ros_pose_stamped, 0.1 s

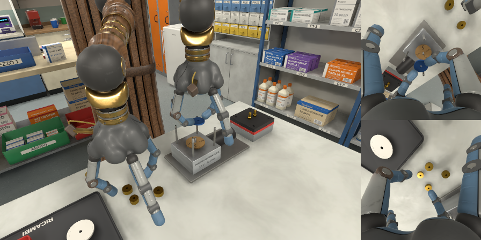R 643 34 75, 0 0 -100, -40 92 0, 67, tips 0 -43 179, 139 0 163, 0 43 178, -143 0 160. L 529 241 141, 0 0 -100, 40 -92 0, 31, tips 0 26 163, 119 0 175, 0 -25 163, -125 0 173. Camera 1040 97 472, -84 15 -52, 21 98 -5
right_pose: {position: {x: 0.6428, y: 0.0343, z: 0.0751}, orientation: {x: 0.202, y: -0.979, z: -0.001, w: 0.001}}
right_gripper: {position: 0.0672}
right_thumb: {thumb_x: 0.0000, thumb_y: -0.0434, thumb_z: 0.1788}
right_index: {index_x: 0.1392, index_y: 0.0001, index_z: 0.1635}
right_middle: {middle_x: 0.0001, middle_y: 0.0434, middle_z: 0.1784}
right_ring: {ring_x: -0.1434, ring_y: -0.0002, ring_z: 0.1599}
left_pose: {position: {x: 0.5293, y: 0.2412, z: 0.1412}, orientation: {x: 0.979, y: 0.202, z: 0.002, w: 0.001}}
left_gripper: {position: 0.0311}
left_thumb: {thumb_x: 0.0000, thumb_y: 0.0256, thumb_z: 0.1625}
left_index: {index_x: 0.1191, index_y: 0.0003, index_z: 0.1752}
left_middle: {middle_x: 0.0002, middle_y: -0.0251, middle_z: 0.1627}
left_ring: {ring_x: -0.1247, ring_y: 0.0002, ring_z: 0.1735}

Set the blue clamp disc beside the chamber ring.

right_pose: {position: {x: 0.6326, y: 0.0527, z: 0.0868}, orientation: {x: 0.202, y: -0.979, z: 0.000, w: 0.001}}
right_gripper: {position: 0.0673}
right_thumb: {thumb_x: 0.0000, thumb_y: -0.0435, thumb_z: 0.1788}
right_index: {index_x: 0.1427, index_y: 0.0001, index_z: 0.1600}
right_middle: {middle_x: 0.0001, middle_y: 0.0436, middle_z: 0.1784}
right_ring: {ring_x: -0.1461, ring_y: -0.0002, ring_z: 0.1574}
left_pose: {position: {x: 0.5120, y: 0.2814, z: 0.1463}, orientation: {x: 0.979, y: 0.203, z: -0.001, w: 0.001}}
left_gripper: {position: 0.0162}
left_thumb: {thumb_x: 0.0000, thumb_y: 0.0206, thumb_z: 0.1595}
left_index: {index_x: 0.1165, index_y: 0.0003, index_z: 0.1766}
left_middle: {middle_x: 0.0002, middle_y: -0.0173, middle_z: 0.1583}
left_ring: {ring_x: -0.1229, ring_y: 0.0002, ring_z: 0.1743}
